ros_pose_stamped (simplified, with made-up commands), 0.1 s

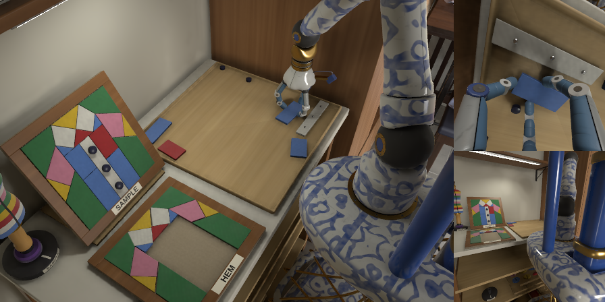R 420 -168 20, 0 0 -100, -2 100 0, 48, tips 0 -31 146, 28 16 146, -28 16 146. Base. Camera -59 680 845, 46 -51 -73, -75 -66 -1
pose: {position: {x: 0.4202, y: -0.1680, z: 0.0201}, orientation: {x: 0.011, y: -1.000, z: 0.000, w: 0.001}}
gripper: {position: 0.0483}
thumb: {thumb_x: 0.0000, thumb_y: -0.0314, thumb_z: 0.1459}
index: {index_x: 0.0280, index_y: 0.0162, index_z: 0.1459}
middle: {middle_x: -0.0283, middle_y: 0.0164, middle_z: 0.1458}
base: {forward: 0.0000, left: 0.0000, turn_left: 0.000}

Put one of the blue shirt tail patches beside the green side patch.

pose: {position: {x: 0.4203, y: -0.1680, z: 0.0243}, orientation: {x: 0.011, y: -1.000, z: 0.000, w: 0.002}}
gripper: {position: 0.0333}
thumb: {thumb_x: 0.0000, thumb_y: -0.0255, thumb_z: 0.1449}
index: {index_x: 0.0211, index_y: 0.0122, index_z: 0.1438}
middle: {middle_x: -0.0215, middle_y: 0.0132, middle_z: 0.1444}
base: {forward: 0.0000, left: 0.0001, turn_left: 0.000}
